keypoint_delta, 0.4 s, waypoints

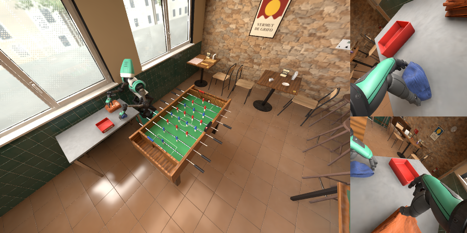R -1155 1281 1443, -3 98 -21, -14 -21 -97, 41, tips 15 8 124, 15 85 126, 6 44 74, -10 40 66, -21 39 59. L -954 1415 1315, -1 100 -1, 82 1 57, 96, tips 15 12 123, 21 -106 124, 4 -106 126, -13 -107 121, -28 -105 102. Base. Camera 1436, -4 74 67, 100 6 0

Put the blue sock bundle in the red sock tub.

R500500500500501504499499496t500500500i500500500m500500499r500500499l500500500 L501502501t500499500i500500500m500500500r500500500l499500500 B500500500
